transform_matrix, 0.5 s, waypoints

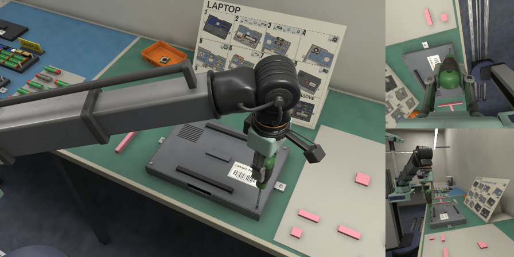R 389 -739 200, 0 0 -100, -98 20 0, 31. Base. Camera -59 -847 820, 58 35 -74, 46 -88 -6
matrix: -0.205 -0.979 0.001 0.389 -0.979 0.205 -0.001 -0.739 0.000 -0.001 -1.000 0.200; gripper: 0.031
base: 0.000 0.000 0.000

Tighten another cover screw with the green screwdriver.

matrix: -0.500 -0.866 0.001 0.388 -0.866 0.500 -0.001 -0.739 0.000 -0.001 -1.000 0.198; gripper: 0.022
